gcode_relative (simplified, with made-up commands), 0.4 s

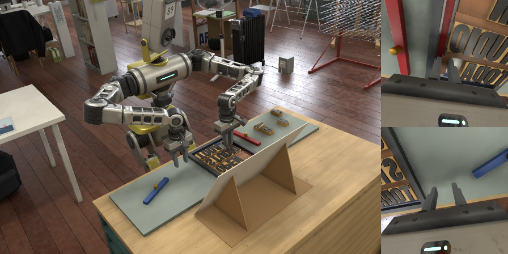R 411 -172 61, -1 0 -100, 0 -100 0, 36. L 419 79 36, -1 0 -100, 0 -100 0, 16. Base. Camera 1405 -775 904, -71 48 -51, 60 79 -10

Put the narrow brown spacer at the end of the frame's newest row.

T1 G91 G1 X0.0 Y0.0 Z2.4
T2 G91 G1 X0.2 Y0.5 Z3.7 A0.0 B0.0 C0.0 S30.9
